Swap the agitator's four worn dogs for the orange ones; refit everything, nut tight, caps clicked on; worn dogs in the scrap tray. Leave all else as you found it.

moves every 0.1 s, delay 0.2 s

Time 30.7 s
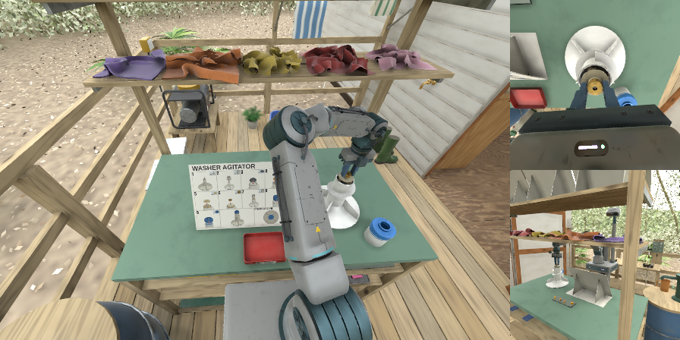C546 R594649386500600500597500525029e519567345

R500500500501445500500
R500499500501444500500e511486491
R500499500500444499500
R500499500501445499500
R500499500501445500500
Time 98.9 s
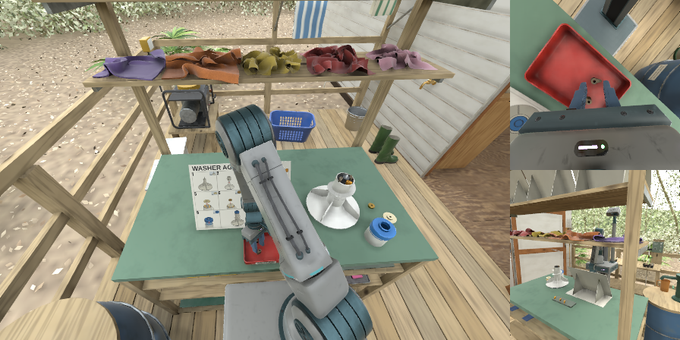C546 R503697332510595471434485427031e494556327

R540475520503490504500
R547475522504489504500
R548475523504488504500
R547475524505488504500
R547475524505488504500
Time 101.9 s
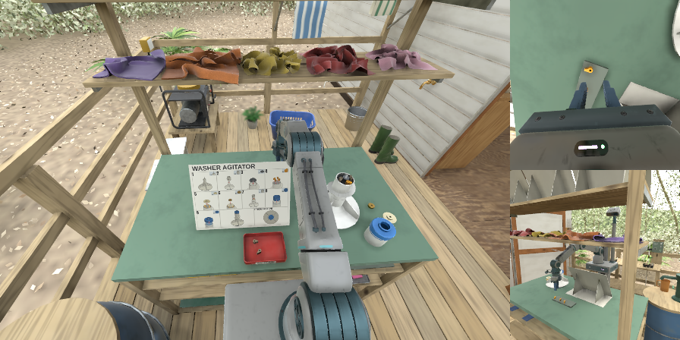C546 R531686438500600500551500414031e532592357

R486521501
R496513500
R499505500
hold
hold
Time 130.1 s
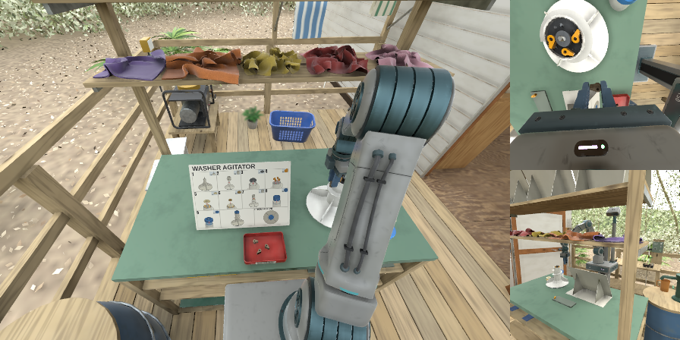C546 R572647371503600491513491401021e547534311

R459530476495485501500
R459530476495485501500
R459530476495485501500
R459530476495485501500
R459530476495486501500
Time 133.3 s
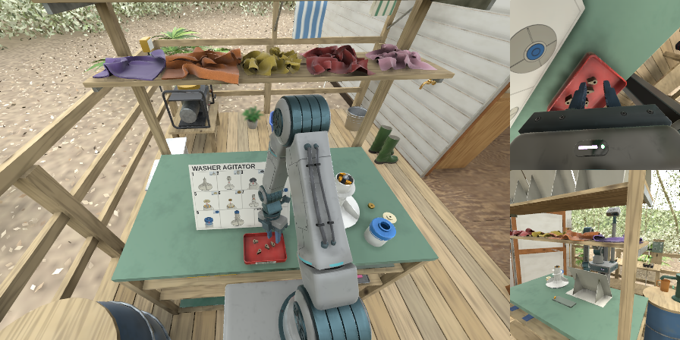C546 R520695341510595472574473438032e523554336

R541467520506503501500
R542467521506503502500e526478474
R541467522506503502500e523481475
R539469524506503501500e522485477
R535471530506503501500e520490483
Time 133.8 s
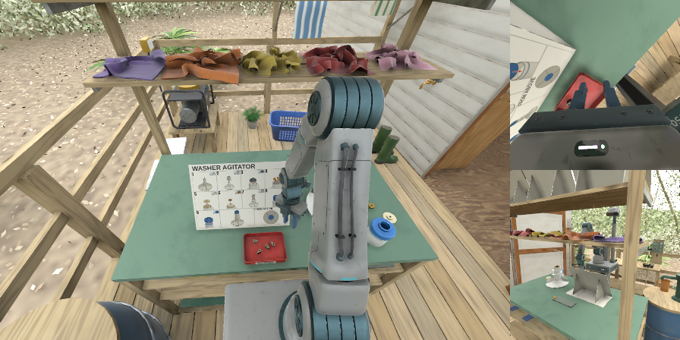C546 R537678349507598480571481433032e537541323

R531474536506502501500e516496490
R526477544506503502500e513501499
R521480549506503502500
R519482552506503502500
R517484552506503501500
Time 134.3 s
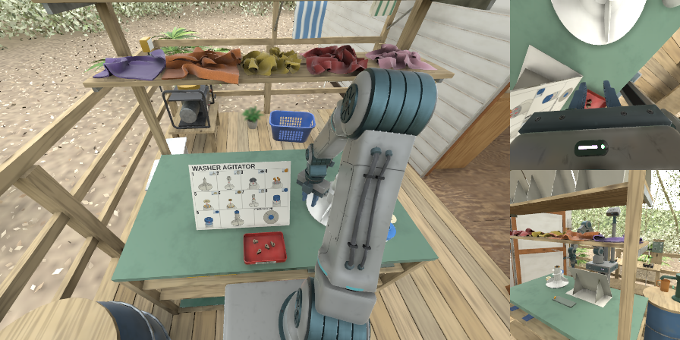C546 R556662369503600492568492427032e547537317

R514489553505503501500
R510495554503503501500
R506503555502503501500
R502509555501503500500
R497515553501503500500
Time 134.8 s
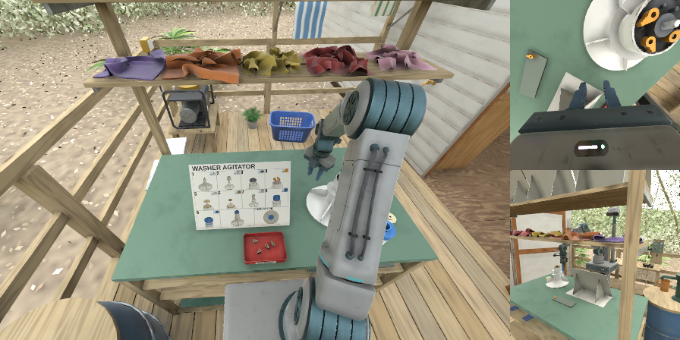C546 R563656393500600499564499423032e552544325

R492520550501503500500
R484525543501503500500
R476530536501503500500
R469534531501503500500
R466536529500504500500
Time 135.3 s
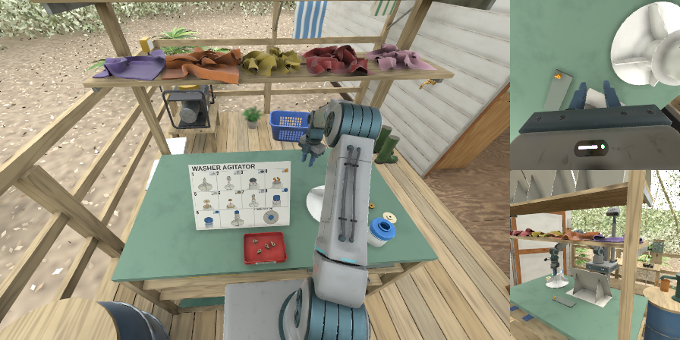C546 R561664420500600500560500420032e551564343

R465537528500503500500
R465537528501503500500
R467535526501503500500
R470534524501503500500
R480530516
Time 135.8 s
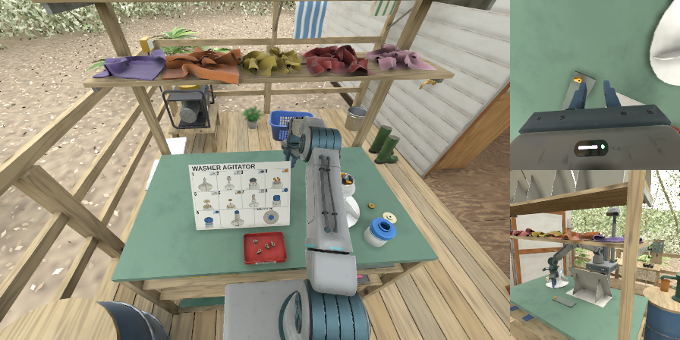C546 R544683436500600500555500417032e542588355

R490525507
R498513502
R500505501
R500500501
hold
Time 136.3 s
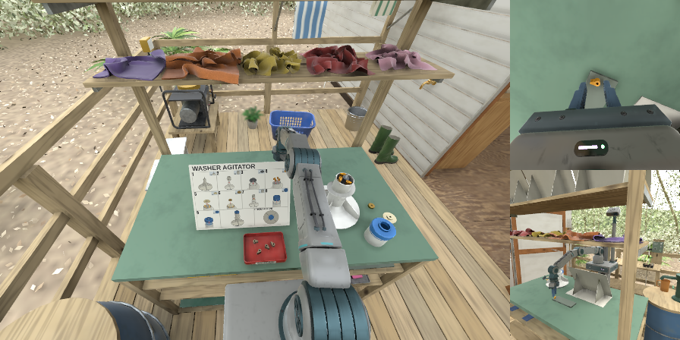C546 R535697443500600500553500415032e536608360

R500500500
R500505500
R500511500
R500513500
R500511499
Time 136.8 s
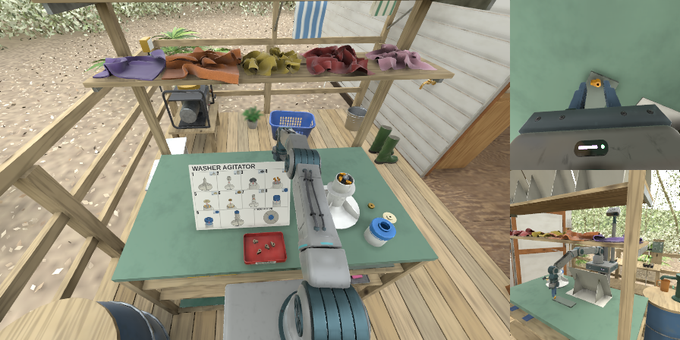C546 R535698443500600501553500415032e536608360

R500506499
hold
hold
R501500500499500500469
hold
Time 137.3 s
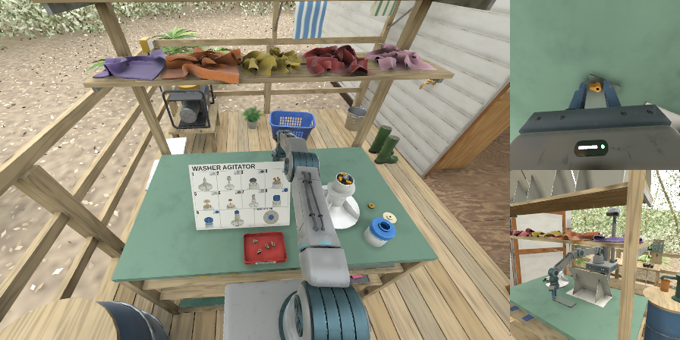C546 R535702443500600501553500415032e536612360

R500500500500500500500
hold
hold
hold
R500489500
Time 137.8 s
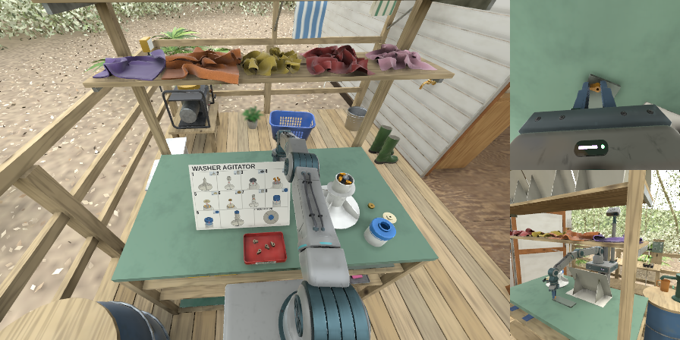C546 R535702443500600500553500415021e536612360

R502477499
R509470494500503500500
R518471488500505500500
R527468483500508500500
R533466479499510500500e514452486
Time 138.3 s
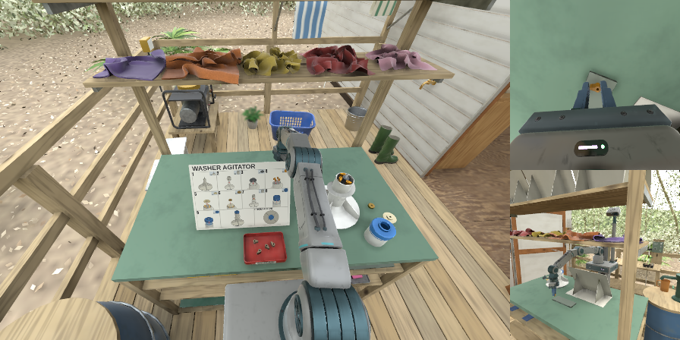C546 R536694442500600500552500414021e537604359

R535464477499510500500
R535465476499510500500
R535465476500510500500
R535465475500510500500
R534466474499510500500
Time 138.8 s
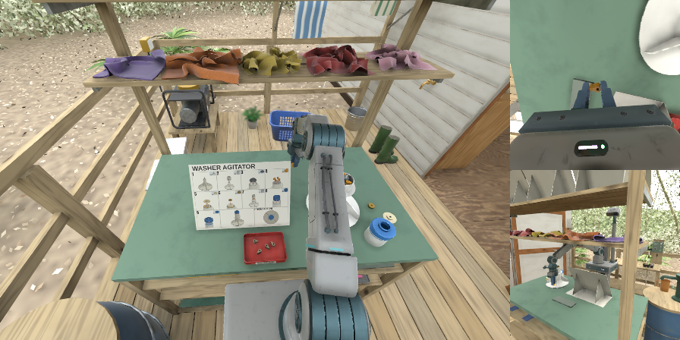C546 R553677431500600500537500407021e545579352

R533467472499511500500
R531468468499511500500
R530469466500510500500
R529471465500510500500
R531474465499510500500
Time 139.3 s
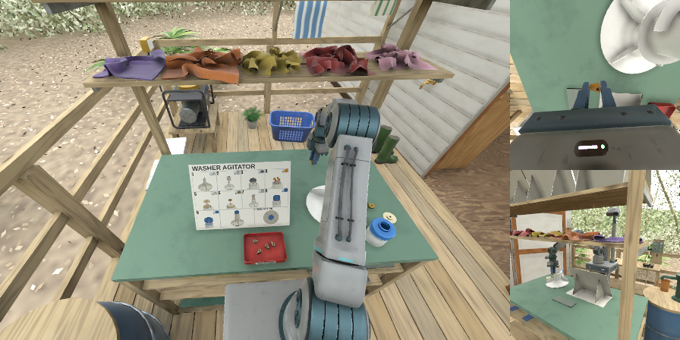C546 R570659416500600500518500402021e552560340

R534478465499510500500
R537482466499510500500
R539487467500510500500
R538491469500510500500e509490484
R531497476499508500500e507495491
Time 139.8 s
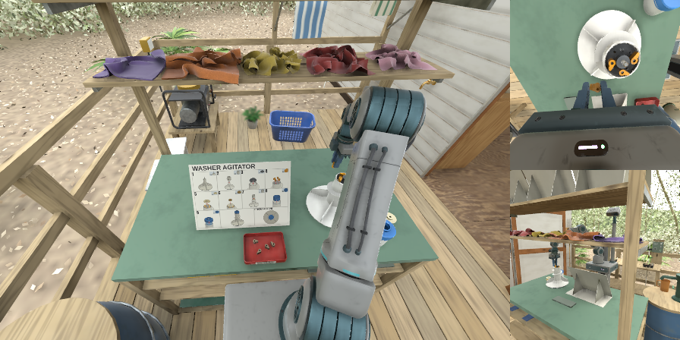C546 R587646398500600500500500400021e557547326

R520503484499505500500
R510511493
R504515497
R501511499
hold
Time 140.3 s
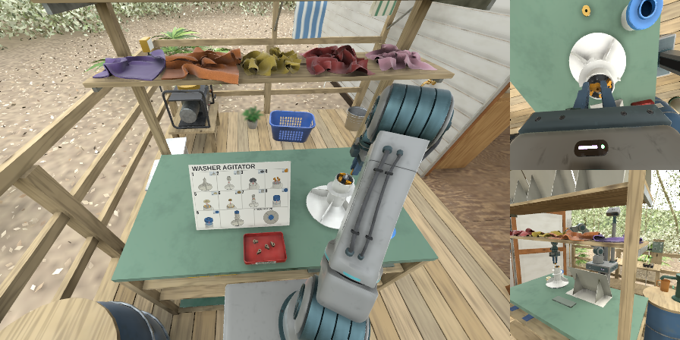C546 R601646387500600500488500401021e561544321

hold
hold
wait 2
R500501501
R500503501
R500504500
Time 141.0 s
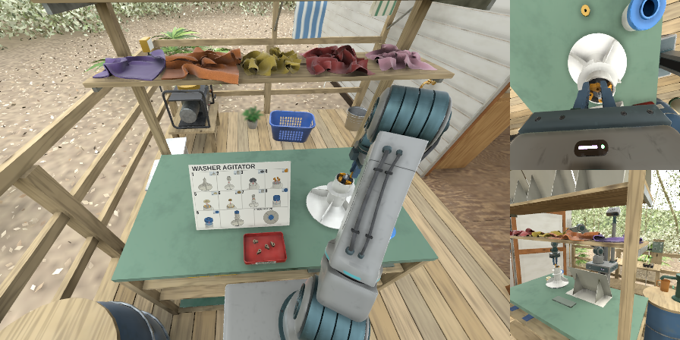C546 R601649387500600500488500401021e562545322

R500504500
R500505500
R500505500
R500505500
R500504500
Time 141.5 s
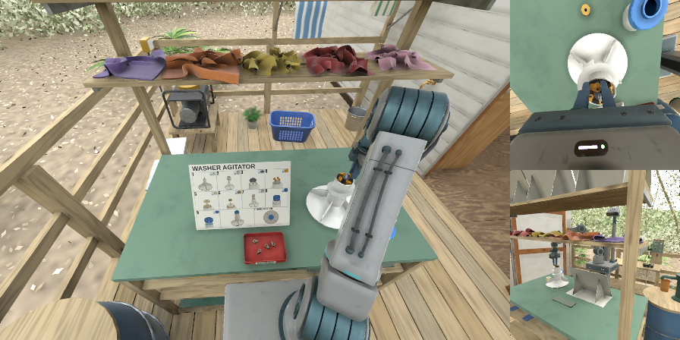C546 R601651387500600500488500401021e562546323

R500505500
R500505500
R500504500
R500502500
hold
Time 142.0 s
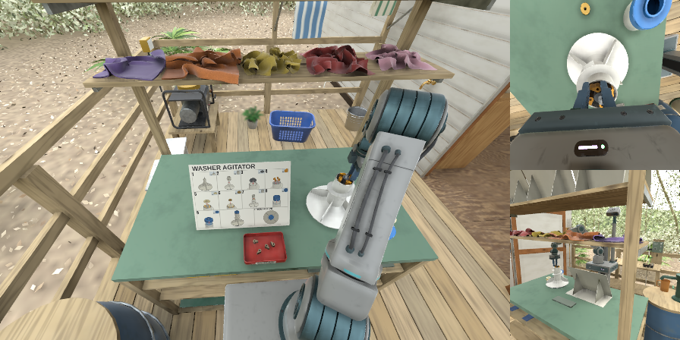C546 R601654387500600500488500401021e563547324

hold
R500501499500501500510
R500500499500501500506
hold
hold
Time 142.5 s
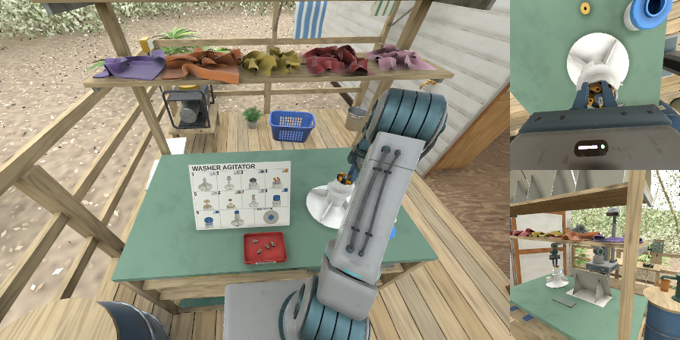C546 R601654387500600500487500401030e563547324

R500494500
R500483500
R503476499500502500500
R509478498500508500500
R522487495500518500500
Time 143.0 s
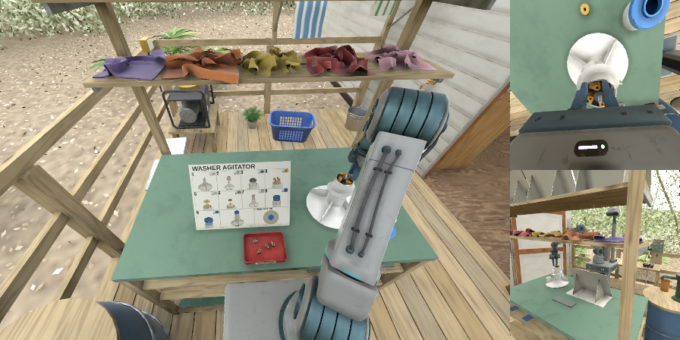C546 R601651387500600500487500401027e562546322

R536499491500531500500
R544512489500540500500
R544524489500544500500
R540533490500544500517
R536538491500544500500
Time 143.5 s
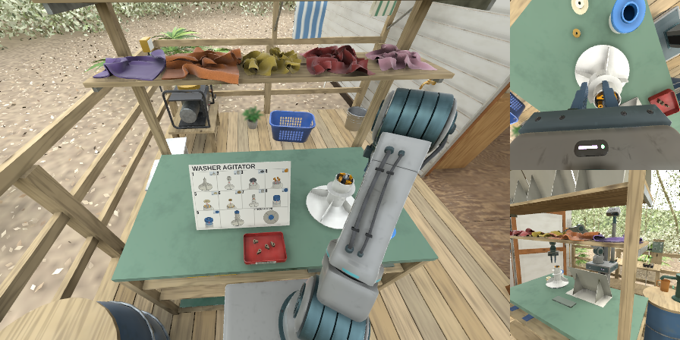C546 R614647384500600500448500414027e566547323

R534541491500545500500e515530520
R533542491500545500500e515533520
R532542491500544500500e517535518
R533542491500544500500
R533542492500544500500
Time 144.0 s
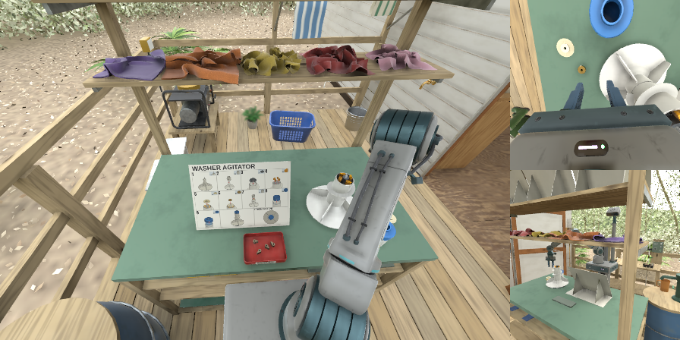C546 R633667378500600500402500479044e574562332

R533542492500545500500
R532540492501544500500
R531539491501542499500
R525535493500534499500
R515528496500521500500
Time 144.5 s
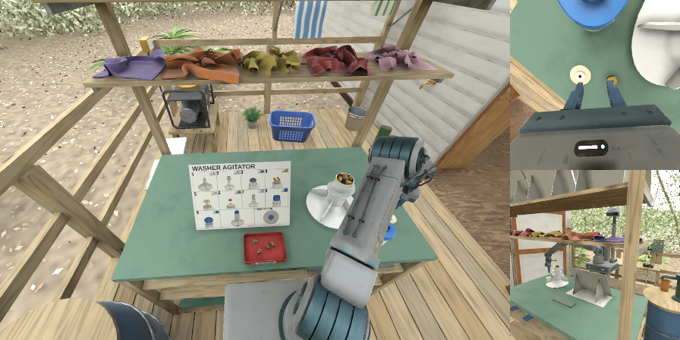C546 R651689374499600500417500556044e585583338

R507518499500510500500
R502508499
hold
hold
hold
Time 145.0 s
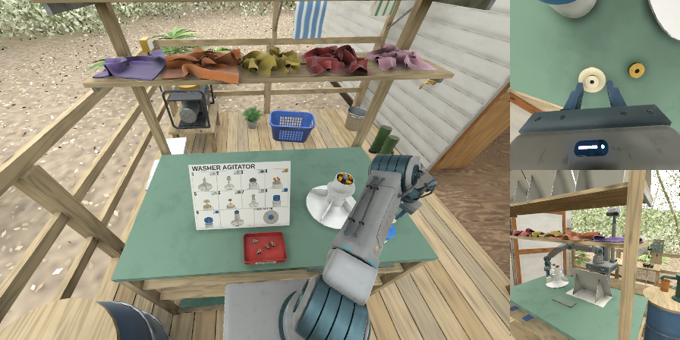C546 R658701372500600500442500582044e591596339

R501505498
R501509495
R501512495
R500510498
R500506500
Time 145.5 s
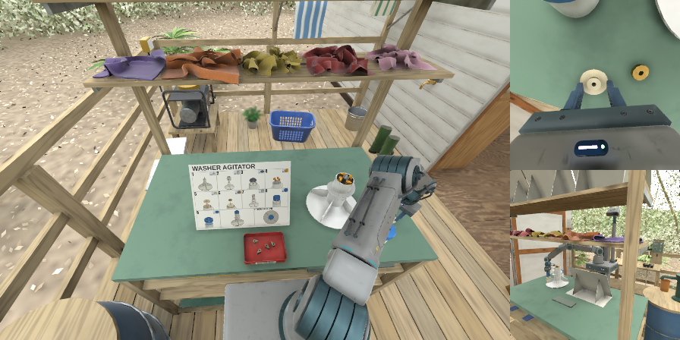C546 R658704371500600500442500582044e591597339

hold
hold
R500500499501500500460
R500500500501500500460
R500499500500500500471
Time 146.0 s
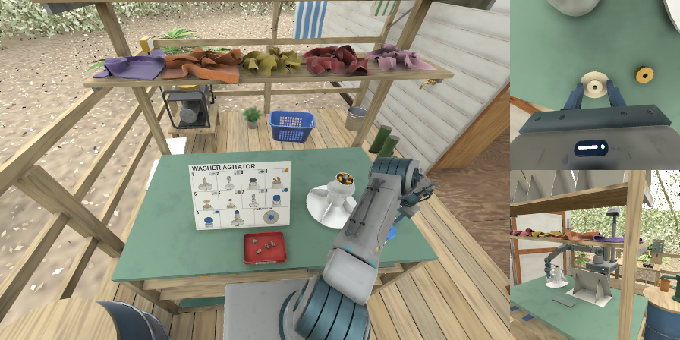C546 R658706370500600500442500581043e592599339

hold
hold
hold
R499488500
R497476500
R490468502500499500500e487474502
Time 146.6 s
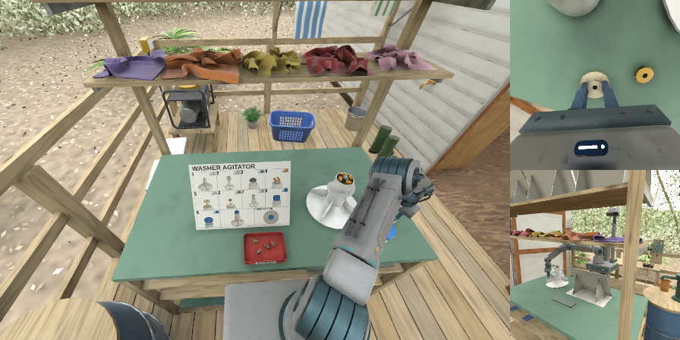C546 R658706370500600500442500581027e592598339

R482466504500498500500e480471505
R473462507500498500500
R467458508499498500500
R465456508499497500500
R464456508499497501500
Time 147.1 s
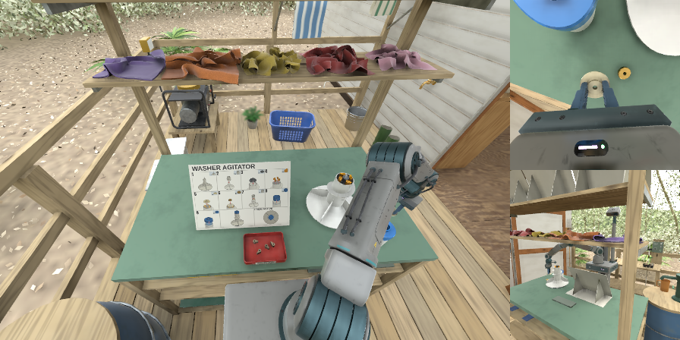C546 R651690372500600501440500580027e584584340

R464456508500497501500
R465456507500497500500
R465456507500497500500
R464457508499497501500
R463459509499497501500
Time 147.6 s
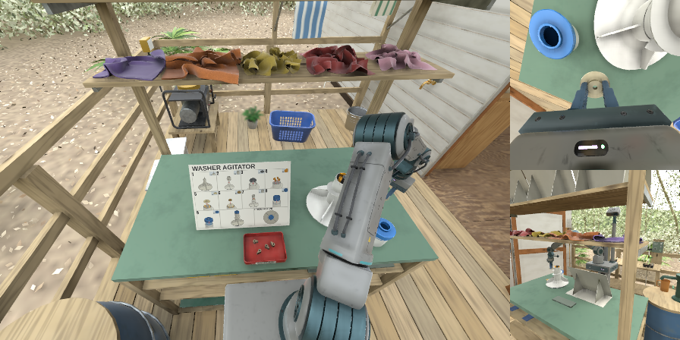C546 R633667376501600501436500577027e567564337

R461462509499497500500
R456469510500497500500e467479489
R451478511500497500500
R451488511500497500500
R456495510
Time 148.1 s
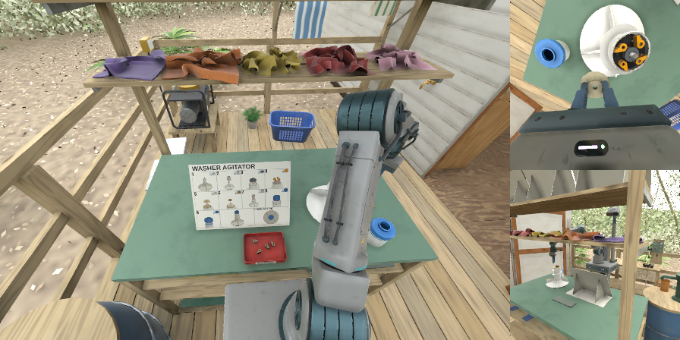C546 R613646381500600500432500574027e551549331

R471503507500499501500
R485509504
R495509501
hold
hold
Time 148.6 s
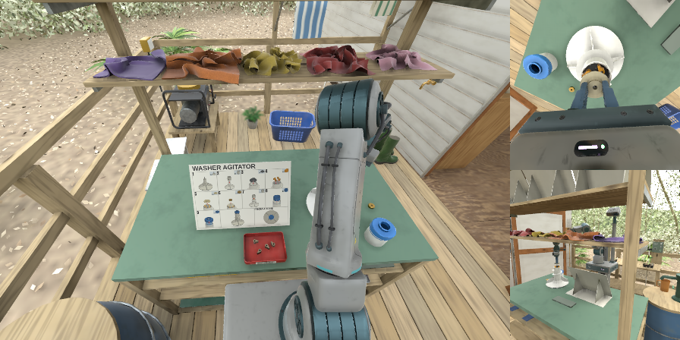C546 R594645385500600500430500571027e540545328

hold
hold
R500500501
R500501501
R501503501
R501504500
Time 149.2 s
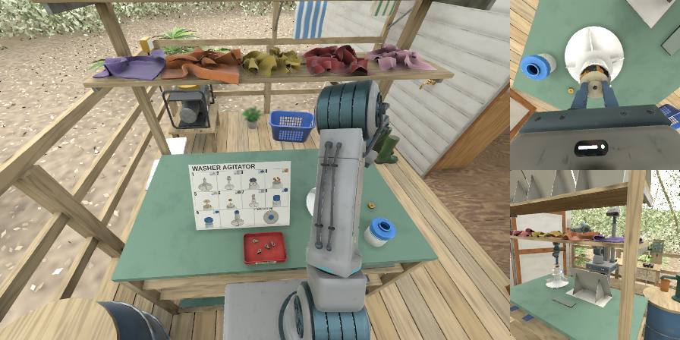C546 R594646386500600500430500571027e540546329

R500505500
R499505500
R500505500
R500505499
R500506499
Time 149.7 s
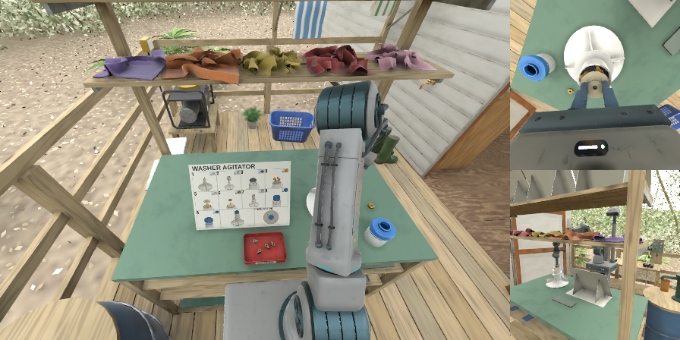C546 R594648386500600501430500571027e541547330

R500506500
R500505500
R500505500
hold
R500500500
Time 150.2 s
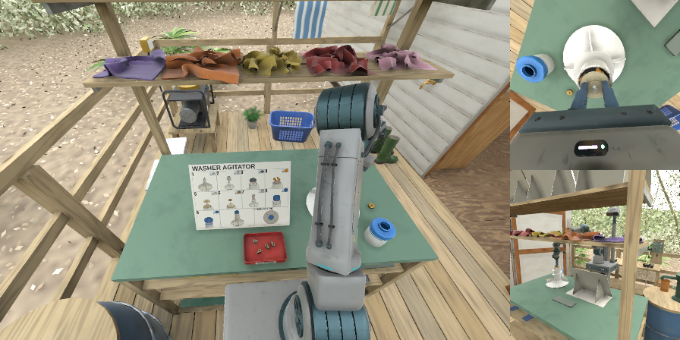C546 R594651386500600500430500571027e541548331

hold
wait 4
R500500500500500500518
hold
hold
hold
